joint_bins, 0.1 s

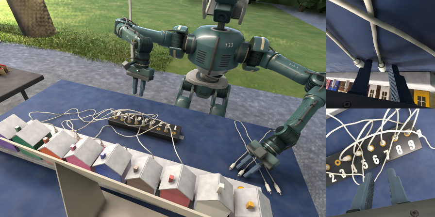R joints 117 61 -108 109 93 -85 57, 466 -295 172, 21 -5 -98, -17 -99 1, 24. L joints 88 50 -113 83 122 -22 140, 606 207 16, 49 -55 -68, 75 66 1, 29. Torso joints 261. Base. Camera 1067 -26 597, -77 -19 -62, -29 96 7

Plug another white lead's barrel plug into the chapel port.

128 128 128 128 128 128 128 55 129 129 128 129 128 128 128 0 128 128 128 128
